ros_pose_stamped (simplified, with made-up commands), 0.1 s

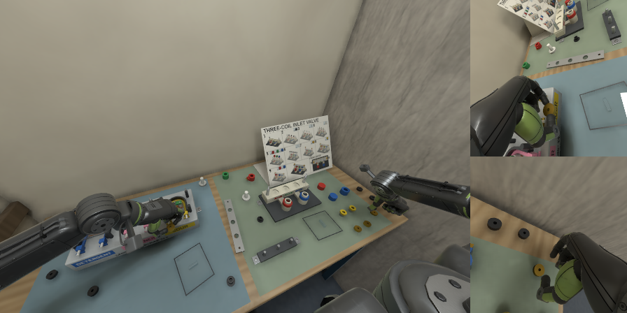R 234 -737 872, 0 0 -100, -26 -97 0, 21, tips 17 22 106, 17 72 108, 7 43 74, -10 40 66, -22 39 60. L 420 60 963, 0 0 -100, -46 89 -1, 10, tips 18 -29 107, 18 -63 109, 7 -45 64, -10 -42 58, -22 -41 52. Base. Camera 102 -35 1453, 73 -30 -61, -37 -93 0
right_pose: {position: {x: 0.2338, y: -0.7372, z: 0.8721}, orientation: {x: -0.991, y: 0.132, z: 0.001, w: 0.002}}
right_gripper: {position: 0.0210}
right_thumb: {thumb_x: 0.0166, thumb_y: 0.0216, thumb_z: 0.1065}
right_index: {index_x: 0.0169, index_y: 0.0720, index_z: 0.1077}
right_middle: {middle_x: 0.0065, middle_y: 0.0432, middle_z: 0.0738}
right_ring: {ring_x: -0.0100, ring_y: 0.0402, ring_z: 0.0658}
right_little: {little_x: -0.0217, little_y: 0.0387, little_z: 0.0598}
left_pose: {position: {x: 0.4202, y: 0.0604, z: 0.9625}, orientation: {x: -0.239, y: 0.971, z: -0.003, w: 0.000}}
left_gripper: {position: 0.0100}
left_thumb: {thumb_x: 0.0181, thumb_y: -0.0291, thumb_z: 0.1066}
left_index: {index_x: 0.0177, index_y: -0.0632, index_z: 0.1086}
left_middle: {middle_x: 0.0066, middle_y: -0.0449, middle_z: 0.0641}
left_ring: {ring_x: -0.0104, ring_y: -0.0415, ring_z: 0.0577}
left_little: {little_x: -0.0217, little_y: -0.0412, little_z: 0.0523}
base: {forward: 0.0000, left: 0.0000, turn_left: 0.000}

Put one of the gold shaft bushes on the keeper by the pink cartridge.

right_pose: {position: {x: 0.2338, y: -0.7374, z: 0.8722}, orientation: {x: -0.991, y: 0.132, z: 0.001, w: 0.002}}
right_gripper: {position: 0.0214}
right_thumb: {thumb_x: 0.0167, thumb_y: 0.0216, thumb_z: 0.1070}
right_index: {index_x: 0.0173, index_y: 0.0716, index_z: 0.1076}
right_middle: {middle_x: 0.0065, middle_y: 0.0432, middle_z: 0.0739}
right_ring: {ring_x: -0.0100, ring_y: 0.0404, ring_z: 0.0658}
right_little: {little_x: -0.0215, little_y: 0.0387, little_z: 0.0599}
left_pose: {position: {x: 0.4664, y: 0.1079, z: 0.9696}, orientation: {x: -0.370, y: 0.929, z: -0.002, w: 0.000}}
left_gripper: {position: 0.0000}
left_thumb: {thumb_x: 0.0175, thumb_y: -0.0308, thumb_z: 0.1054}
left_index: {index_x: 0.0183, index_y: -0.0586, index_z: 0.1067}
left_middle: {middle_x: 0.0066, middle_y: -0.0450, middle_z: 0.0641}
left_ring: {ring_x: -0.0106, ring_y: -0.0417, ring_z: 0.0575}
left_little: {little_x: -0.0211, little_y: -0.0407, little_z: 0.0527}
base: {forward: 0.0001, left: 0.0000, turn_left: 0.000}
